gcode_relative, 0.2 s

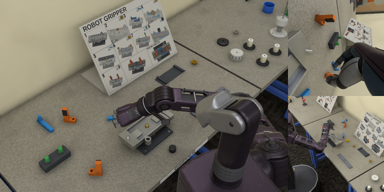R 520 79 106, 66 18 -73, -26 96 0, 12, tips 13 22 105, 13 56 105, 5 37 63, -8 34 55, -18 33 50. Base. Camera -286 339 1046, 66 -29 -70, -40 -92 0

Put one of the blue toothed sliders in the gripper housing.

G91 G1 X23.1 Y-16.9 Z0.6 A0.0 B0.2 C-8.2 S11.8
